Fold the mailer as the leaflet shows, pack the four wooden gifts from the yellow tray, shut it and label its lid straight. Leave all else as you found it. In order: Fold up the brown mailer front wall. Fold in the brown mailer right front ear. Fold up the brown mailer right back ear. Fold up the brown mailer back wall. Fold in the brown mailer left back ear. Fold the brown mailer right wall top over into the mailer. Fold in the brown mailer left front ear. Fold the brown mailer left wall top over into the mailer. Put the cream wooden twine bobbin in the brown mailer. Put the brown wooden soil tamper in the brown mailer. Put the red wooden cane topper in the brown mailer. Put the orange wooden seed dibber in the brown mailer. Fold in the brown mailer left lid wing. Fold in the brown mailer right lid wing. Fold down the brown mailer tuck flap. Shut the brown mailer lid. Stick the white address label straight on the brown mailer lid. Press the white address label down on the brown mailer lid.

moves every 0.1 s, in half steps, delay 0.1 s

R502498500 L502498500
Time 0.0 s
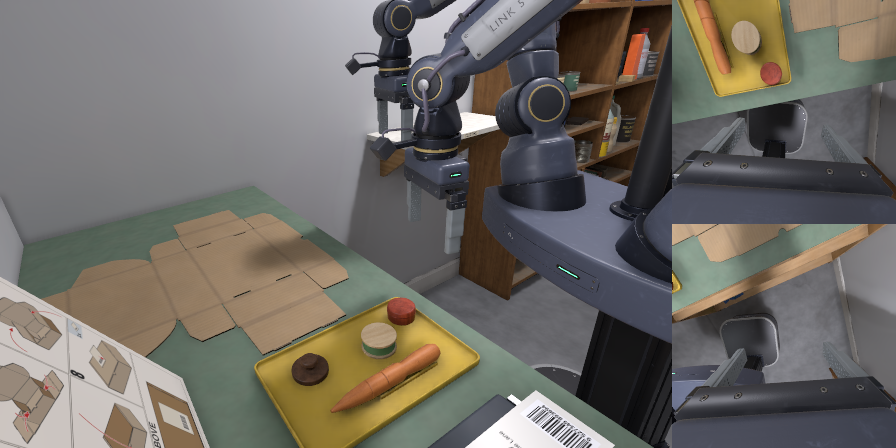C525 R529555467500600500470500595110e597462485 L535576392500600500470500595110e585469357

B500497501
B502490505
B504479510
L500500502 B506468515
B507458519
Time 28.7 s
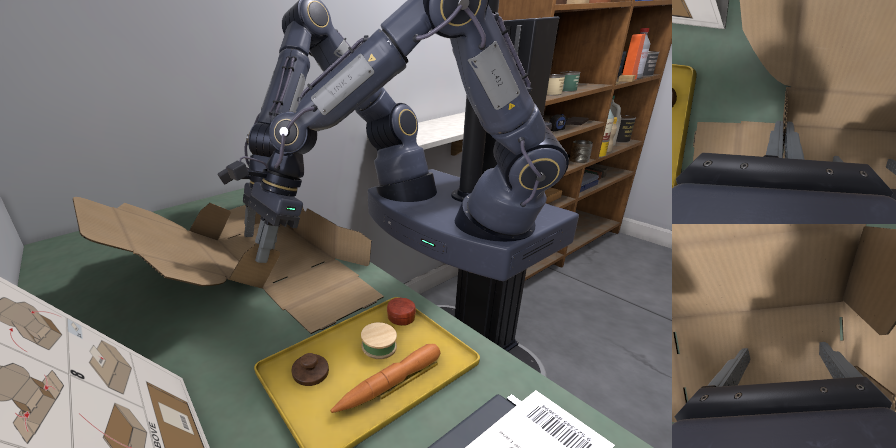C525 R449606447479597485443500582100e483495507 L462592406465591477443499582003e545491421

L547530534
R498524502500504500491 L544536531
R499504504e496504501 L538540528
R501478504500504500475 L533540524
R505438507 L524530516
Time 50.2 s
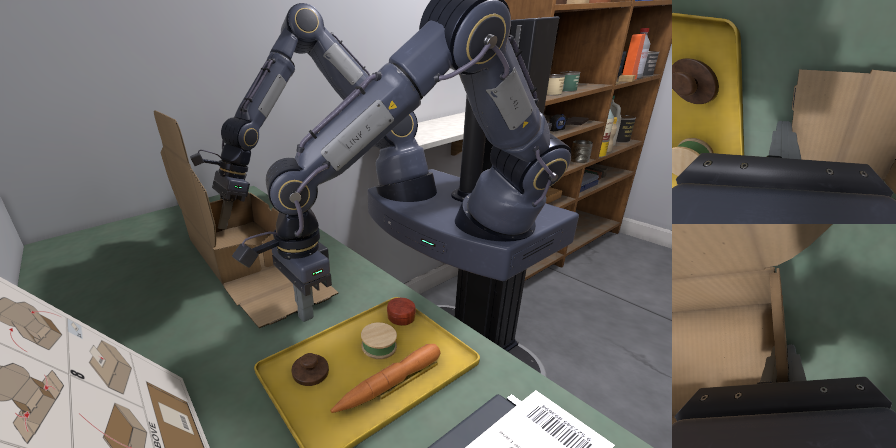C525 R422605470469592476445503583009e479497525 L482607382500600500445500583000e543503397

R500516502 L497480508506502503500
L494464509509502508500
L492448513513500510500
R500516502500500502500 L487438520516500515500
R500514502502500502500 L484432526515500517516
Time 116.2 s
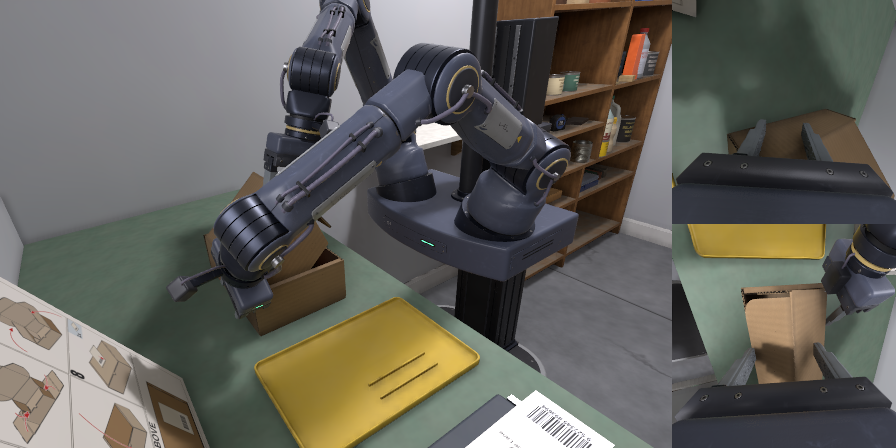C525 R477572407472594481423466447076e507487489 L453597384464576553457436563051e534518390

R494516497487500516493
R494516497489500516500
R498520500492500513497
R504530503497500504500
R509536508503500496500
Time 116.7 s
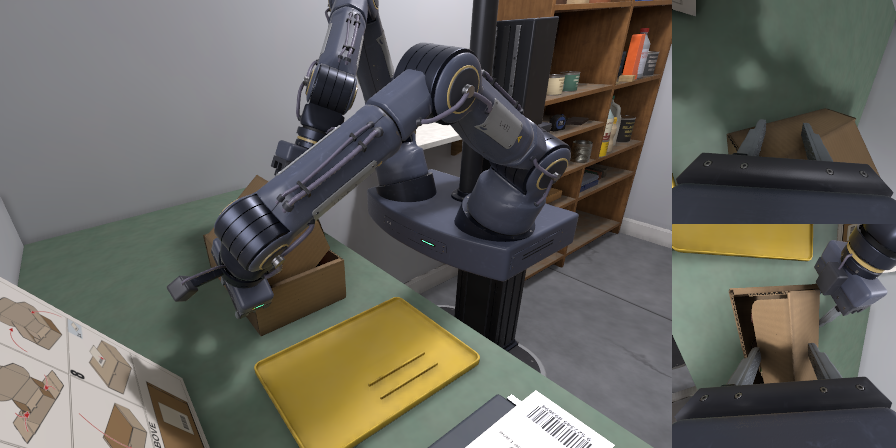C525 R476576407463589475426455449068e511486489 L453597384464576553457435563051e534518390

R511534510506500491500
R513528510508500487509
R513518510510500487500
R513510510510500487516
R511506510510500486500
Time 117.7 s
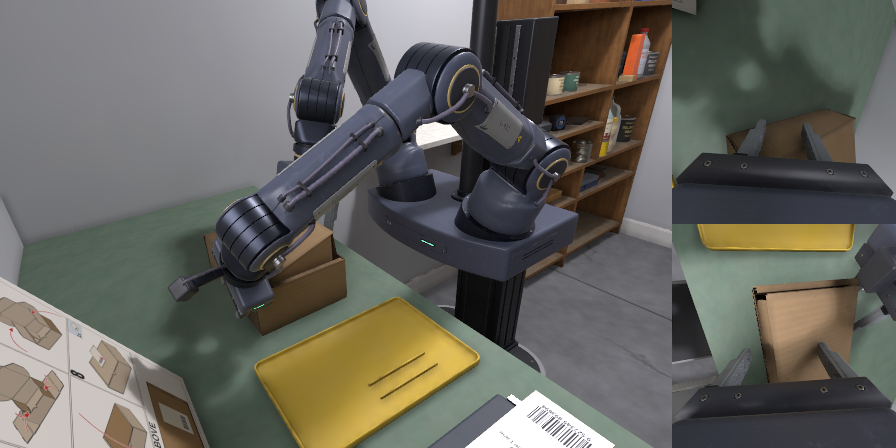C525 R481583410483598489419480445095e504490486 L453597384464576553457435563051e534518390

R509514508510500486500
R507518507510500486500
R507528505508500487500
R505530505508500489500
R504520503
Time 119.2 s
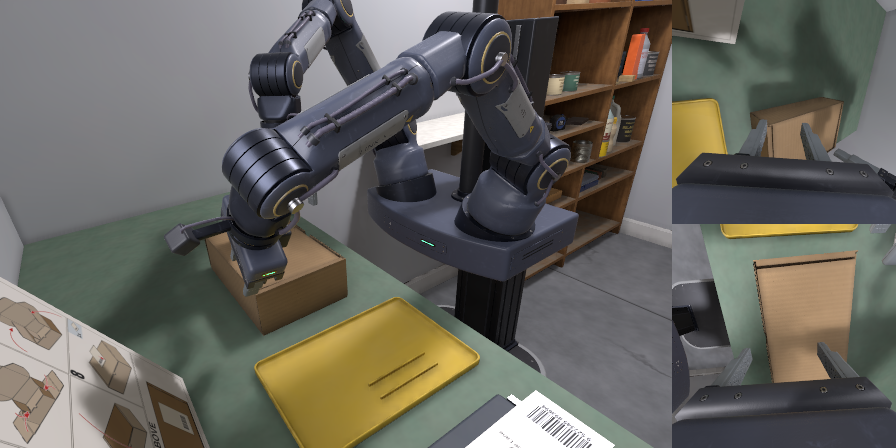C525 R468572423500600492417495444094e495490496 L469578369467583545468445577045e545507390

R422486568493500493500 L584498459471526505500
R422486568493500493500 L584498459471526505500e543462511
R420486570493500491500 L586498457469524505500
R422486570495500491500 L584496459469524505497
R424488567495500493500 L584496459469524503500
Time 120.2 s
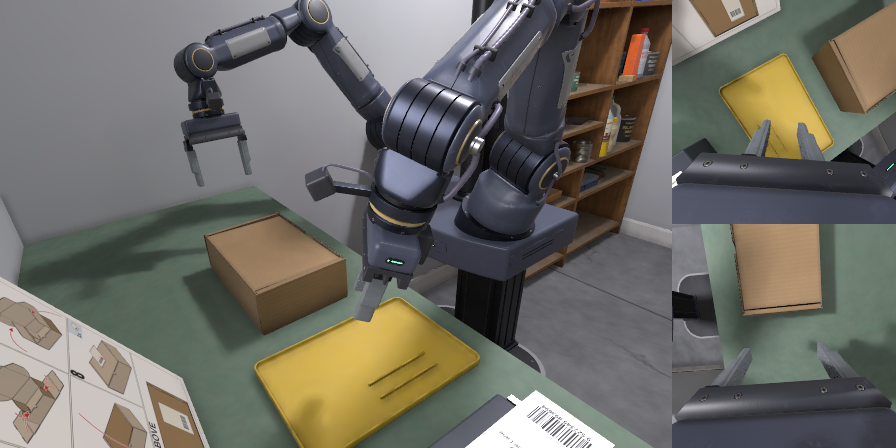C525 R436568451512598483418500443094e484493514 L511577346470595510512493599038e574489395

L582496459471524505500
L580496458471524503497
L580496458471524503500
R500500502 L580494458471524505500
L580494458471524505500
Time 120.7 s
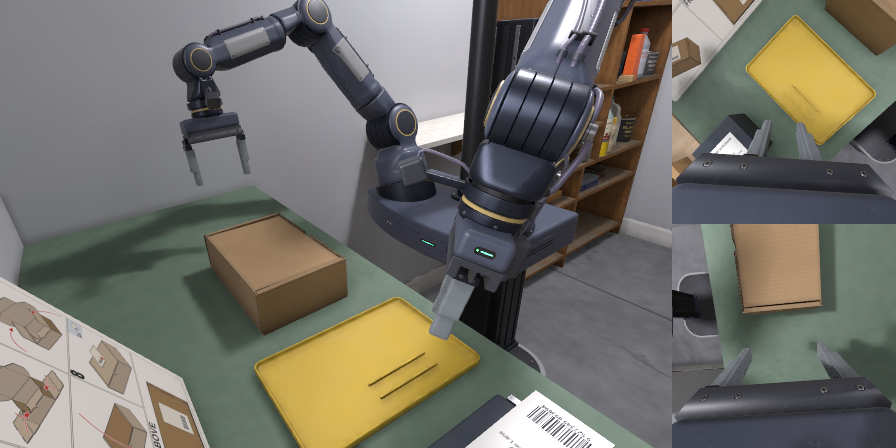C525 R436567450512598483418500443094e484493514 L530576336466594494531517593035e588485398

L580494458469524505497
L577494460471524505500
L579492460471524505500
L575494462471524505500
L571498463469524505497
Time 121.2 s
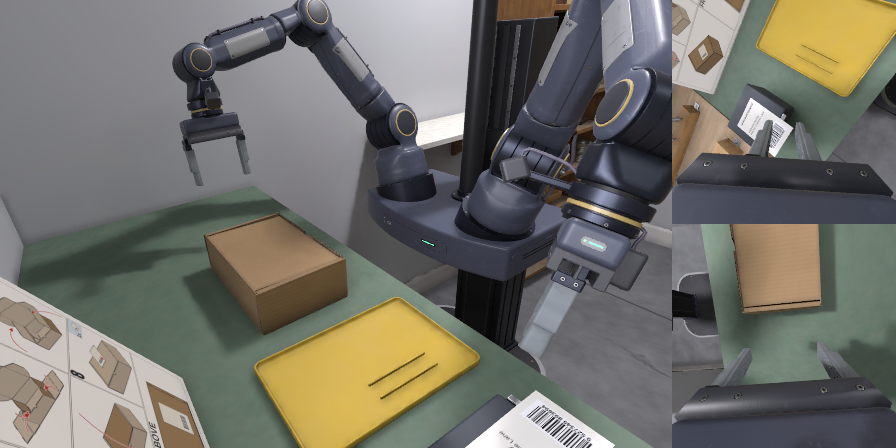C525 R436568450512598483418500443094e484493514 L550575325458588478548542577032e598484402

L555514471469524505500
L536524480471524505500
L518526491477518504500
L507520497486512502500
L500520502490510500500
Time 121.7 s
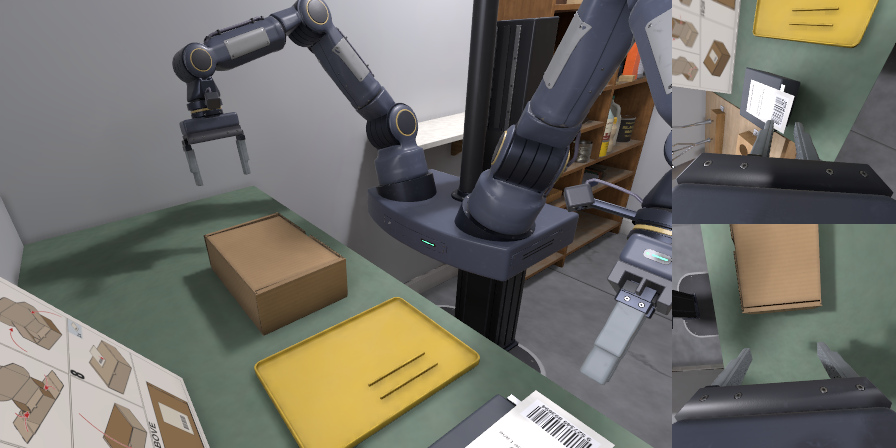C525 R436568450512598483418500443094e484493514 L559580320450580467558559556029e601485400

L498524502490510500497e517512485
L500522502489510502500e537514486
L504516501489508502500e549518486
L502512502491506503500e553518486
L500512502491506503500e553522486
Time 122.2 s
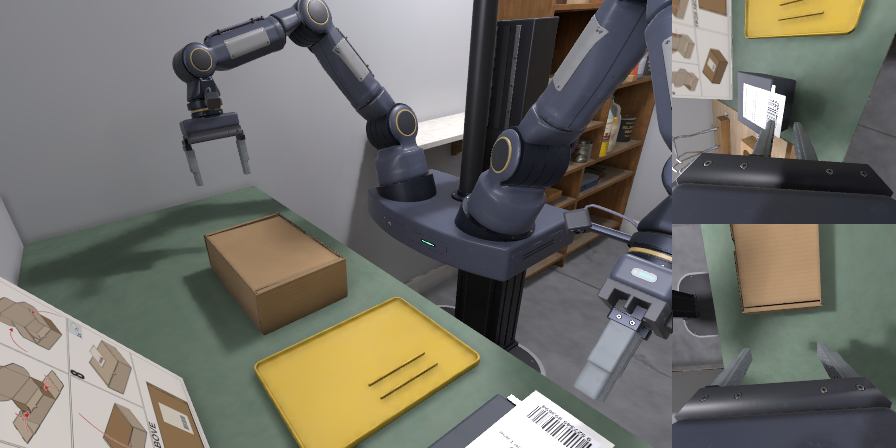C525 R436567450512598483418500443094e484493514 L558585320446577465561564546026e610489396

L500510500491506503500e551524488
L500506500494504501500e534518491
hold
hold
hold
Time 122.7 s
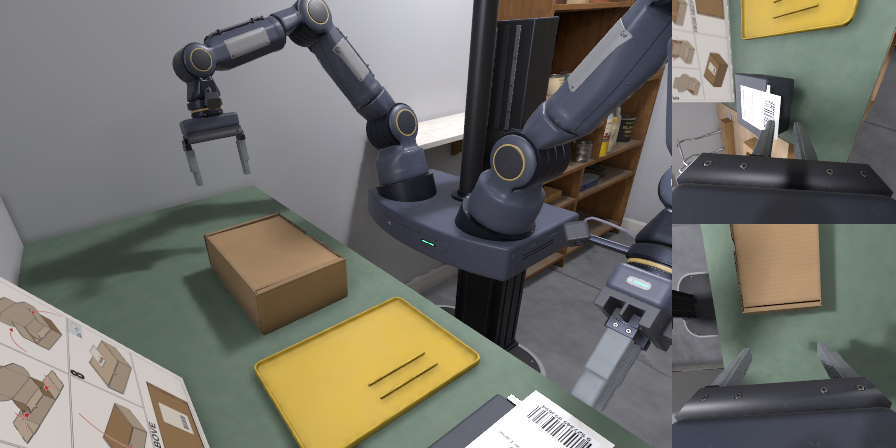C525 R436568450512598483418500443094e484493514 L558587319445575463562567542026e617492395

L485506491
L469514481e501522468
L461512475e500526464
L465504478500498500483e497520471
L478494486e492508487
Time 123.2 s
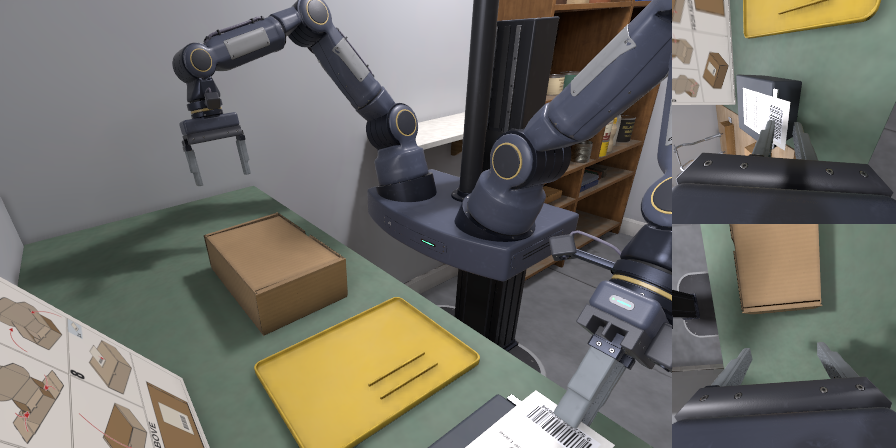C525 R436568450512598483418500443094e484493514 L551589315445575463562566542026e617497388

L490488496498500500474e492498499
L494480497498500502500
L494484497
L501496504
L501492504
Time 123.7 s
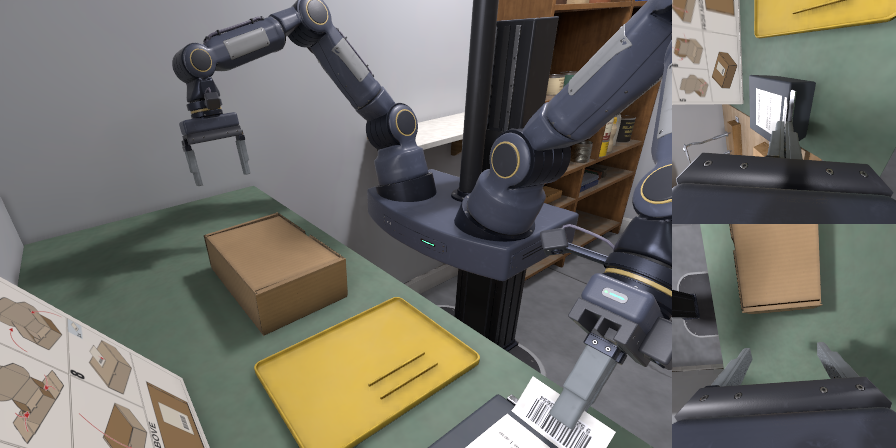C525 R436568450512598483418500443094e484493514 L549586313445574462561567542000e615495389

hold
hold
hold
L496484499
L489468494
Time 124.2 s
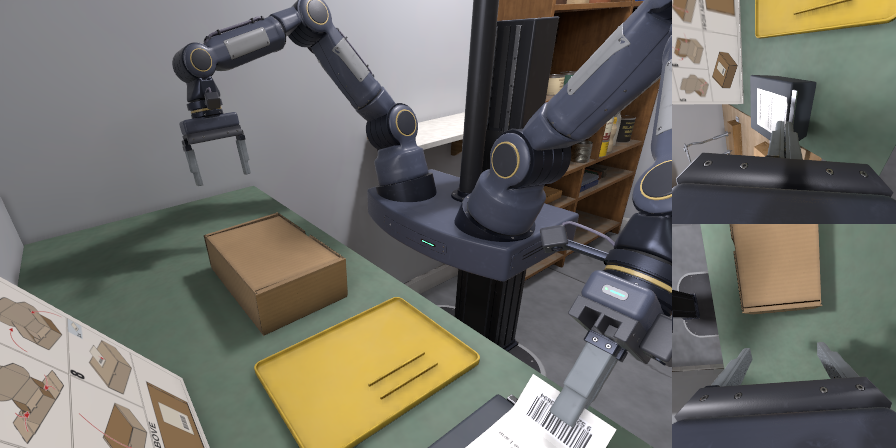C525 R436568450512598483418500443094e484493514 L549584313445574462561567542000e614495390

L484456489
L482456489
L480450487
L480446489
L484440489
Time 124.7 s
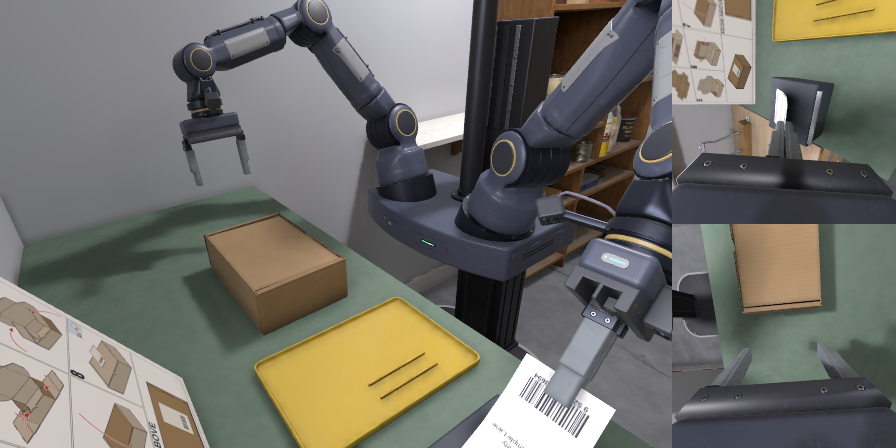C525 R436568450512598483418500443094e484493514 L544572310445575462561567542000e610492392

L489432494
L492418497
L493416507
L474434534500500498500
L453460563
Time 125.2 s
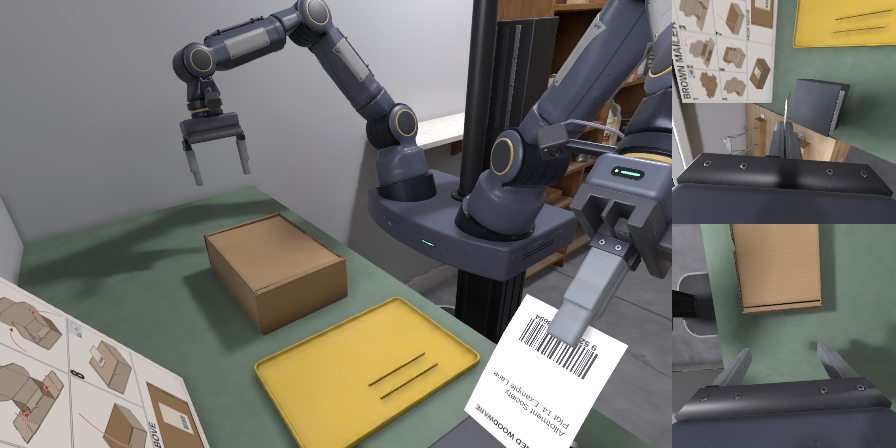C525 R436568450512598483418500443094e484493514 L539553313446575463562566542000e608487399

L438484581
L433500588
L431506590
L431506590502500500500
L433506588
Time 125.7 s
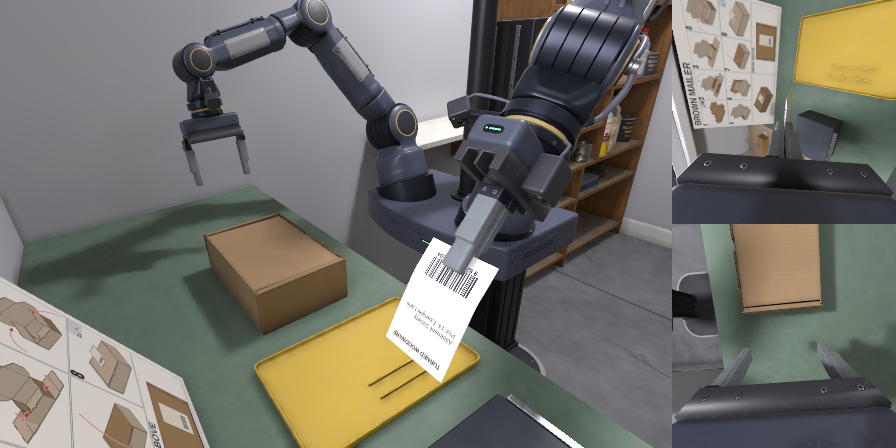C525 R436568451512598483418500443094e484493514 L523553333446575463562566543000e606483408

L432506592
L430506592500502498500
L432506590
L431508590502500500500
L430506592
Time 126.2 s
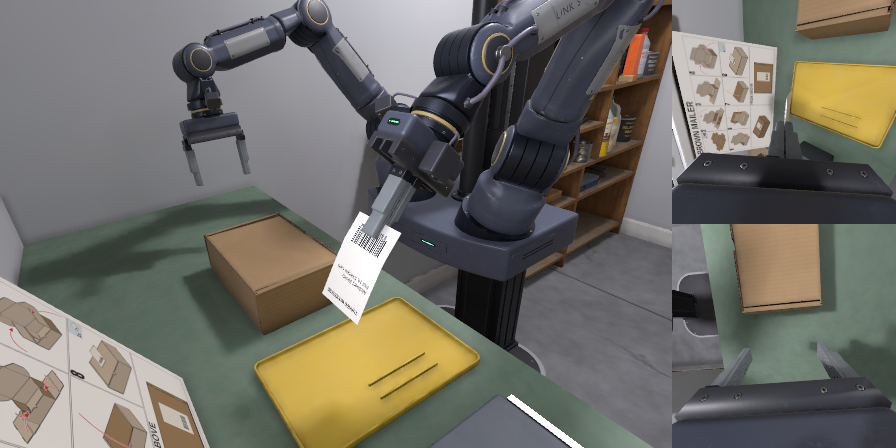C525 R436568451512598483418500443094e484493514 L503555359446576463563565543000e604483407

L433506588
L433506588
L433506588502500498500
L432506590e434516459
L433506588
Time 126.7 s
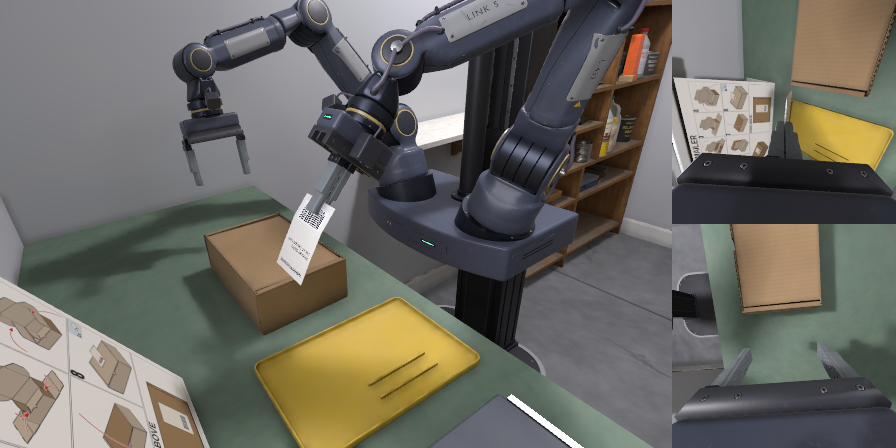C525 R436568451512598483418500443094e484493514 L487557380447577464563564543000e592485398

L433506588
L432508590
L434510591
L436514591500500500500
L441516586
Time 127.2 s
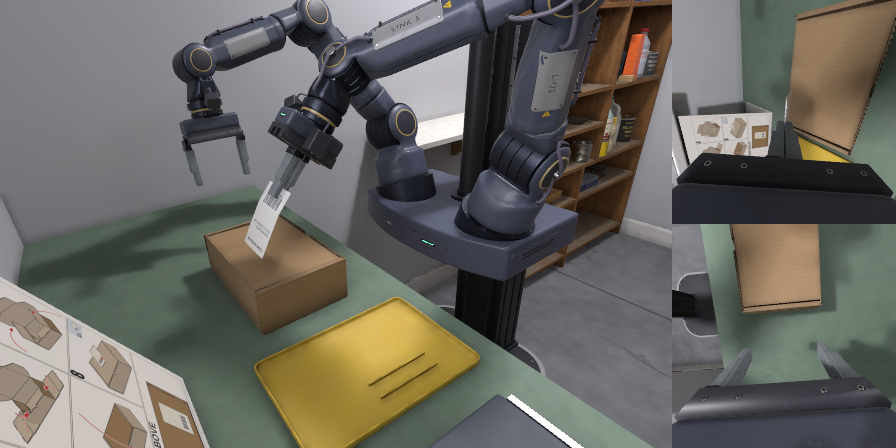C525 R436568451512598483418500443094e484493514 L469560403447577464563564543000e569490396

L454514569
L467510553e443520511
L484504526
hold
L502498500
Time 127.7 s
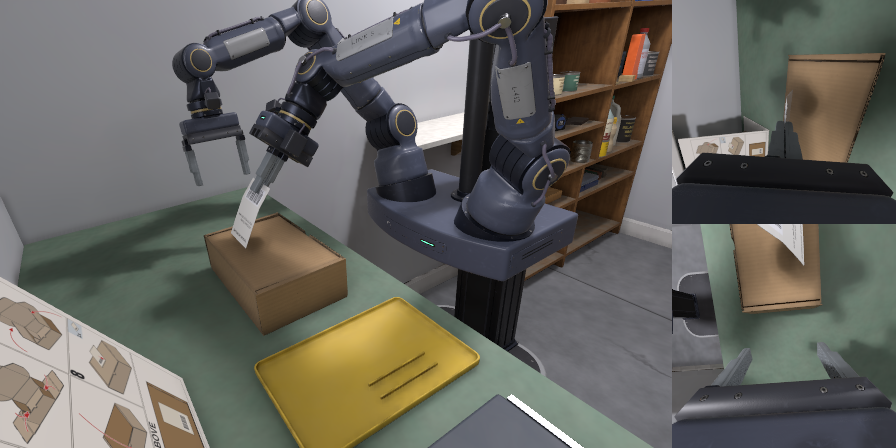C525 R436568451512598483418500443094e484493514 L461562414447577464563564543000e557493398

hold
R502498500
hold
hold
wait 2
L504516501
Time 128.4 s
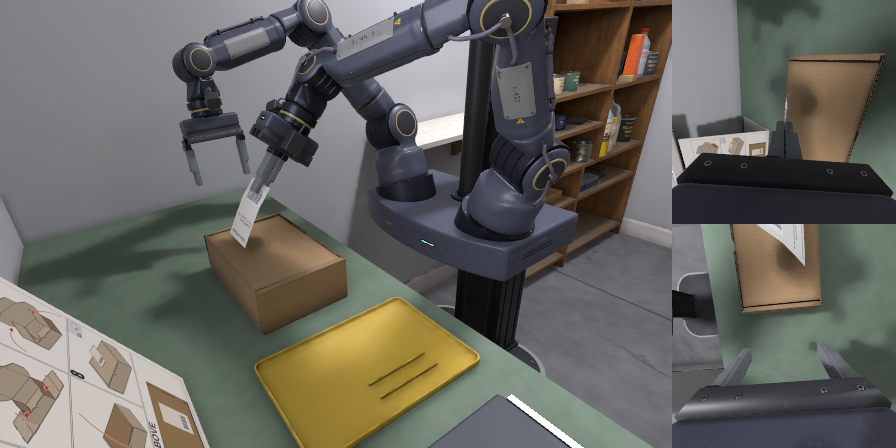C525 R436567451512598483418500443094e484493514 L461563414447577464563564543000e557493398

L506532503
L515540509
L522534516
L526532516
L526536516
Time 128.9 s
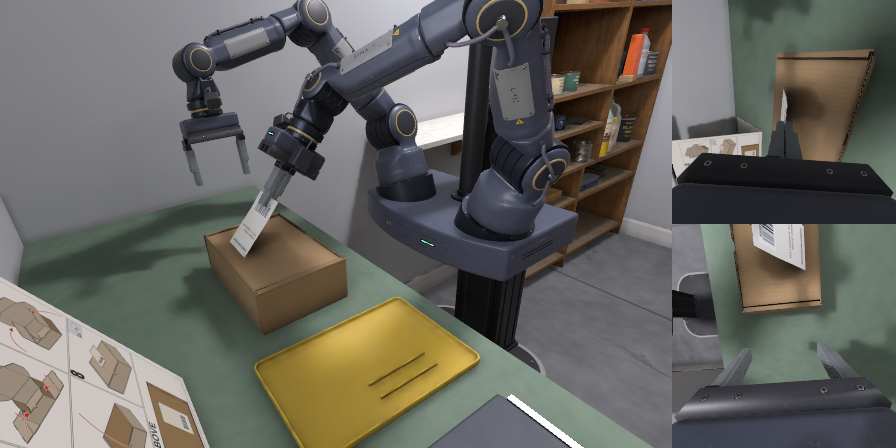C525 R436567451512598483418500443094e484493514 L465571417447577464563564543000e556494399

L522538514
L518540513
L513538508
L509536506
L506522503
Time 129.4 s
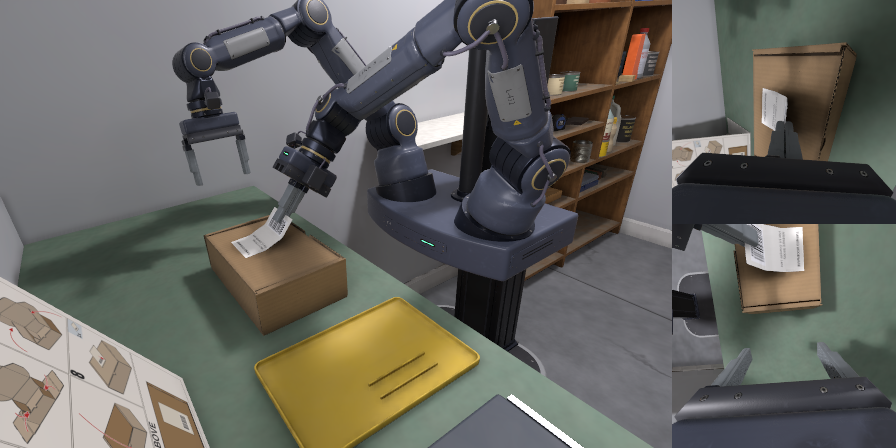C525 R436568451512598483418500443094e484493514 L469582419447577464563564543000e552495399

hold
hold
hold
L500498500505498493514
L498498498510498486524
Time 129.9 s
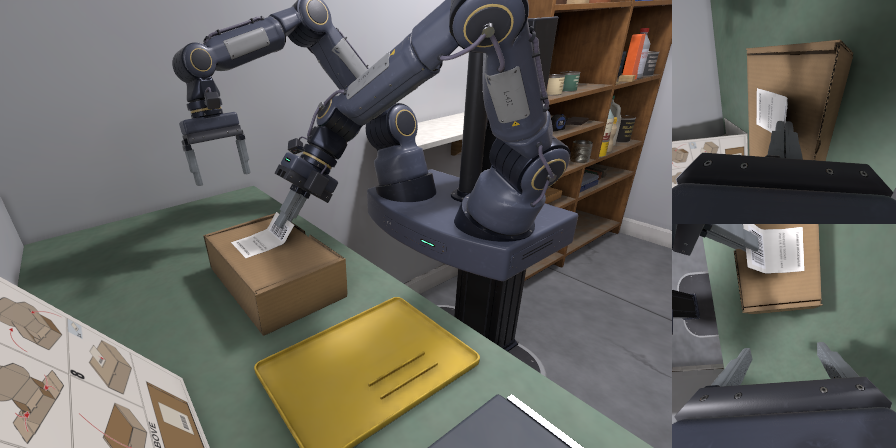C525 R436568451512598483418500443094e484493514 L469583419448578465564562544000e552496399

L497500495516500478500
L497500493519500473531
L499504496521500469500
L500506500521500469516e476536472
L500508500521500469500
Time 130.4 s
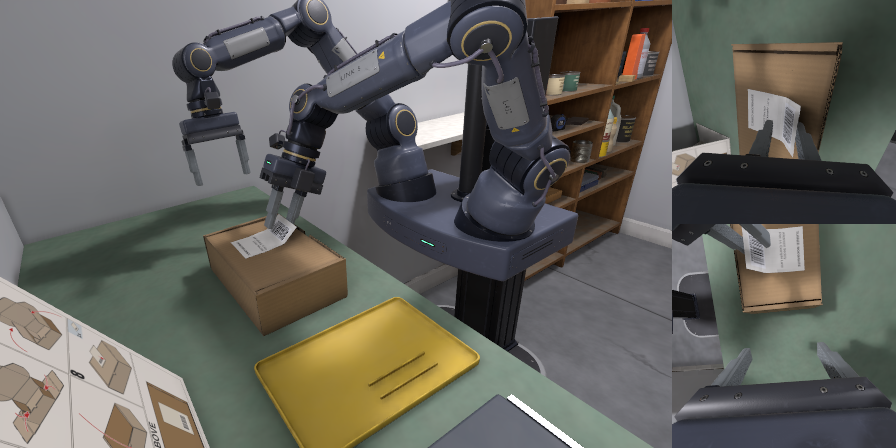C525 R436568451512598483418500443094e484493514 L468584418469593479576537553037e549501394

L502506500521500469503
L502504502521500473500
L504504503521500473503
L504504501518500475500
L502504500516500474500
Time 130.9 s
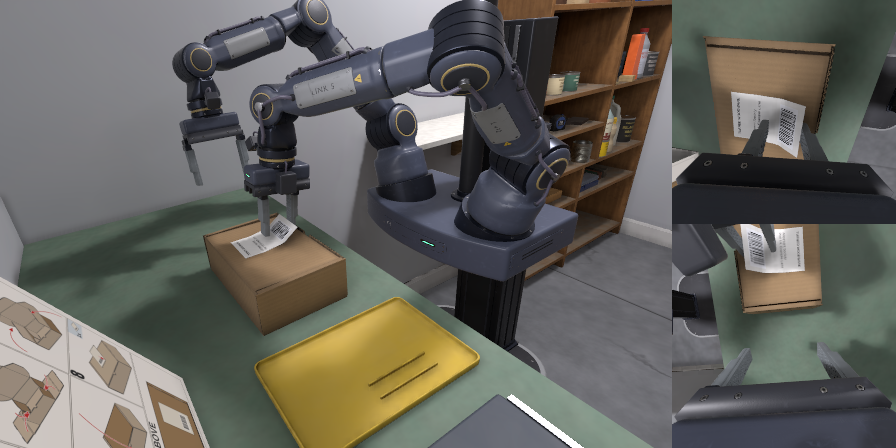C525 R436568451512598483418500443094e484493514 L468585419497600498582503557043e542510390

L502504500516500478500
L504504503513500484500
L504506501
L502508500501500496503
L502508500
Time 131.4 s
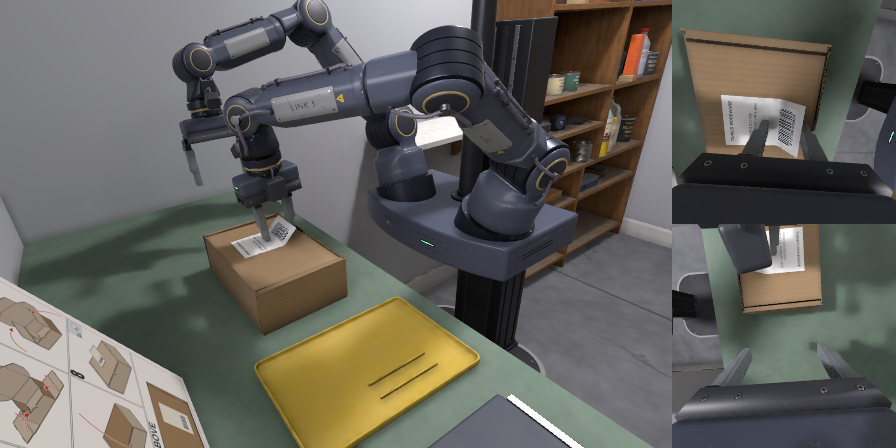C525 R436567451512598483418500443094e484493514 L468587419508600505582491556043e537515390

L502506500500500500511
L506504501499500504500
L508506503497500504512
L511506506
L511506506500500500505
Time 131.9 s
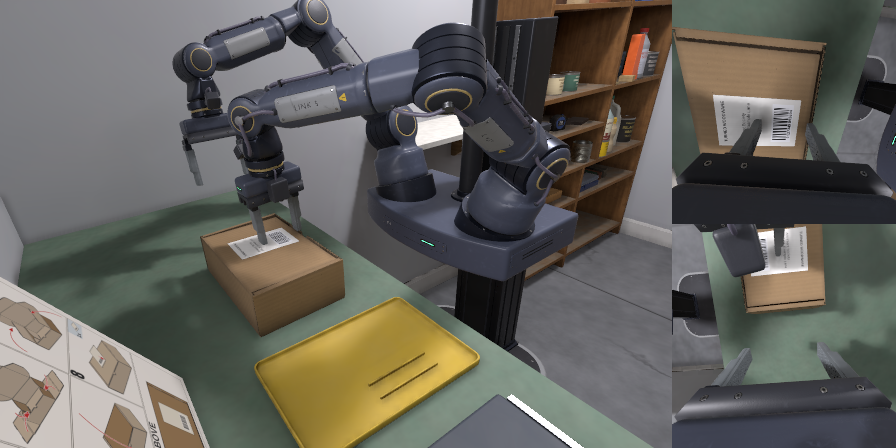C525 R436568451512598483418500443094e484493514 L469587419505600504582494557064e538514390

L513506506
L511508506
hold
L508506503
L504494501
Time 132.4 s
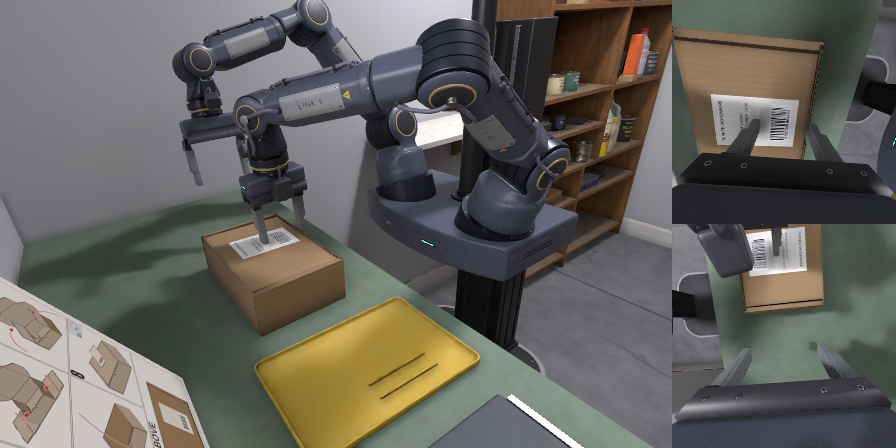C525 R436568451512598483418500443094e484493514 L470587420504600503582495557069e539513390

L498482498500500498500
L480482485498500502500
L466494474497500506500
L466508474497500506500
L475516482
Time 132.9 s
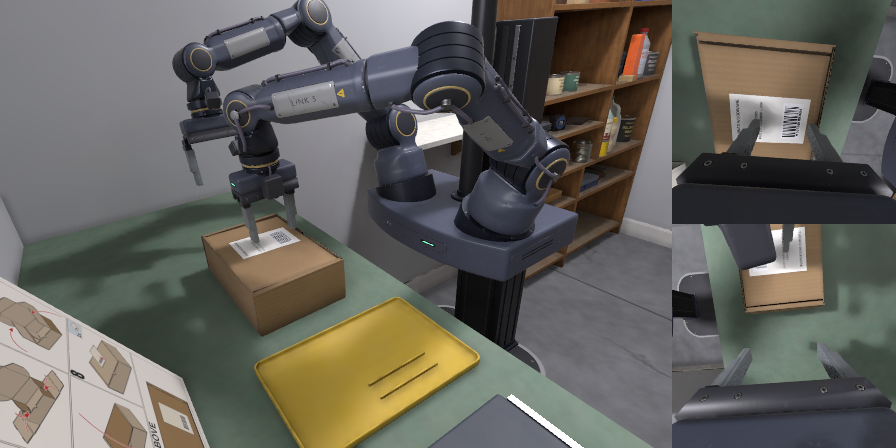C525 R436568451512598483418500443094e484493514 L464586416502600502582497557068e537515391

L489518494498500502500
L498516498
L502514500
L502512500500500500500
L502512500495500507500e506502491
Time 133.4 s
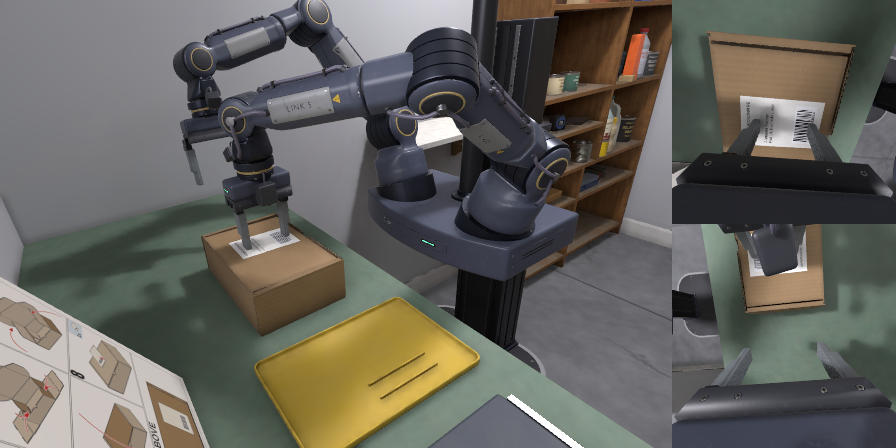C525 R436567451512598483418500443094e484493514 L462588415500600500582500557068e536515391

L502512500492500513500e514494490
L504510501494500511500
hold
hold
L502490500
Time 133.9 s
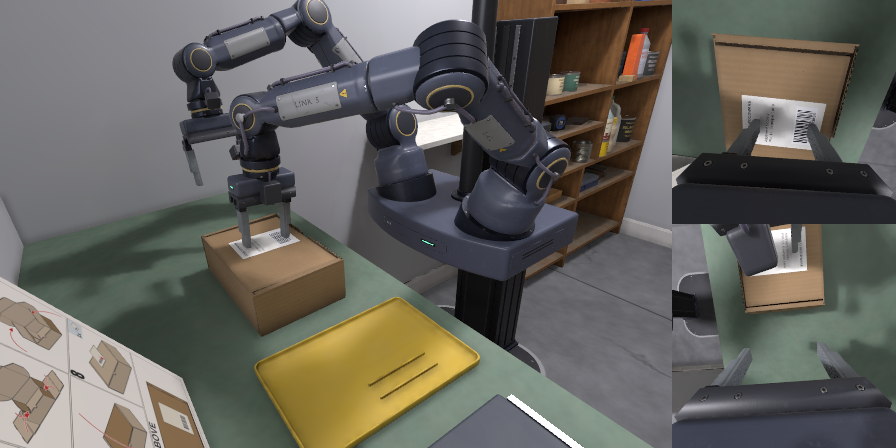C525 R436568451512598483418500443094e484493514 L462588415494600496582507557068e538514390

L504464499500500502503
L508432491
L517418481502500502507
L534436455506500503500
L548460429510500504513
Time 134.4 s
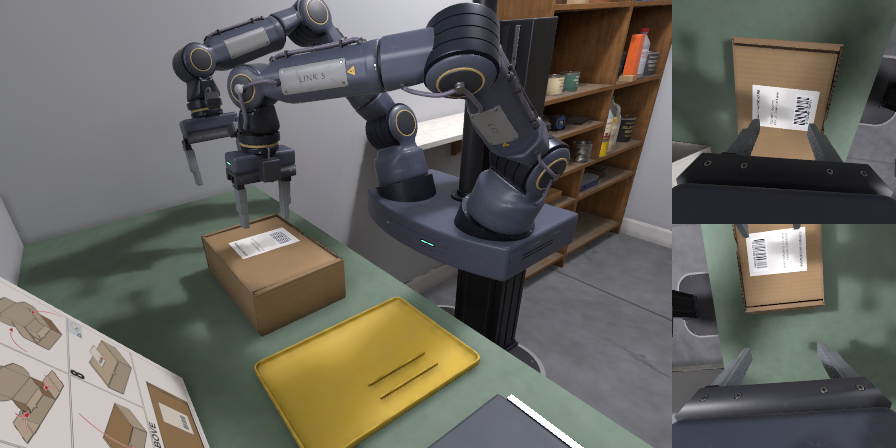C525 R436567451512598483418500443094e484493514 L466574410493600498582507557075e545508389

L558478416512502502500
L561486415514502502506e573500451
L561488413514500502500e573504453
L561488413514500502505
L558486416512500504500
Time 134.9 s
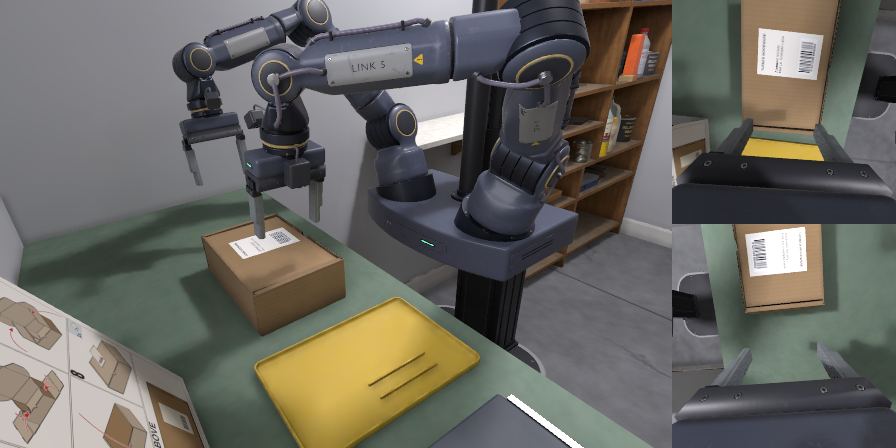C525 R436567451512598483418500443094e484493514 L482569385490599511582502557092e565506378

L556488420512500504503
L546490432510500502500
L532492453506500501500
L518496475504500501500
hold
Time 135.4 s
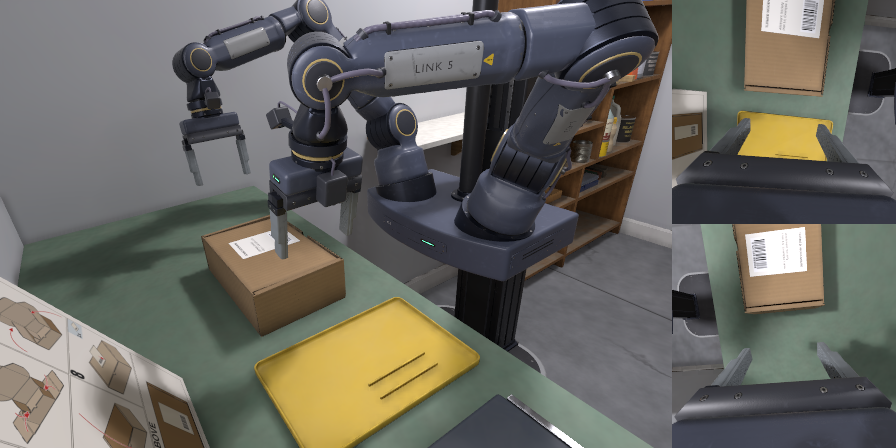C525 R436567450512598483418500443094e484493514 L490567372488598517582500557095e575507374

hold
hold
hold
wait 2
L501500504
hold
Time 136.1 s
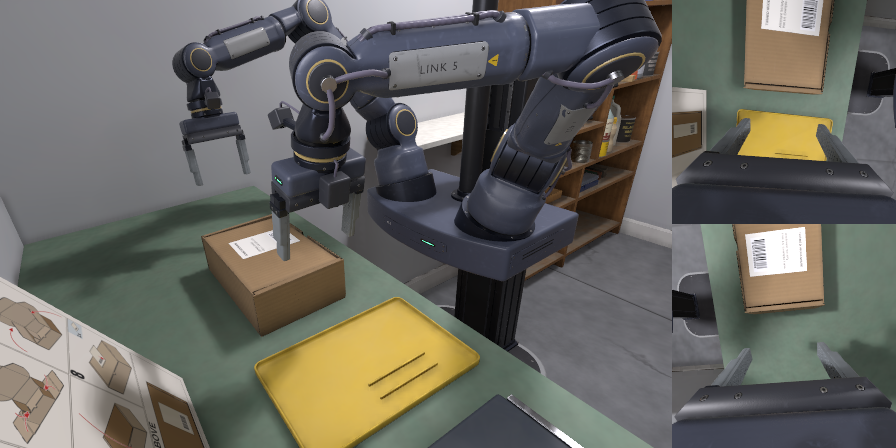C525 R436567450512598483418500443094e484493514 L490568372488598518582500557095e575507374

L502498502
hold
hold
hold
hold
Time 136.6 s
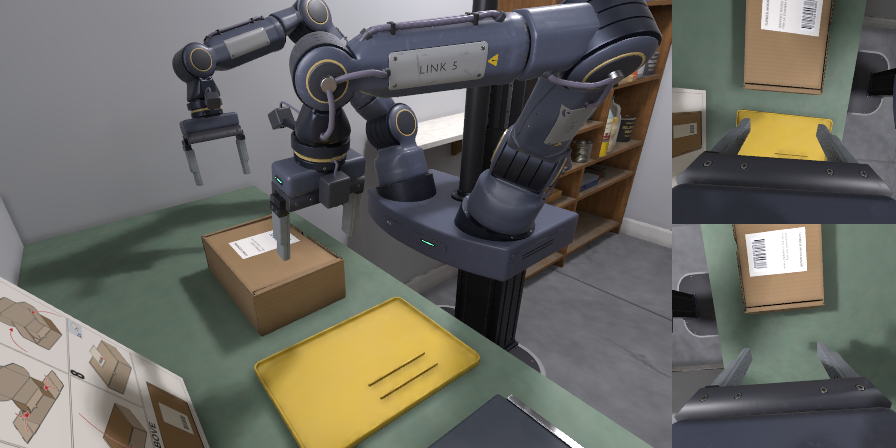C525 R436567450512598483418500443094e484493514 L490567372488598518582500557095e575507374

hold
hold
hold
hold
hold
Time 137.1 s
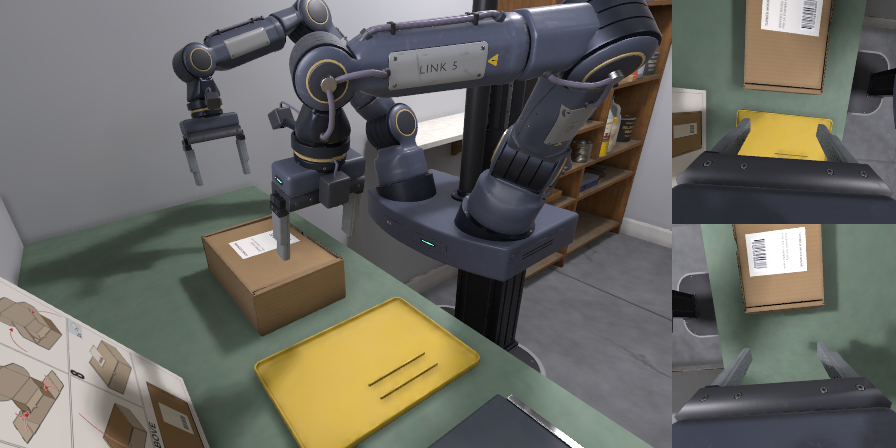C525 R436567450512598483418500443094e484493514 L490567372488598518582500557095e575507374

done
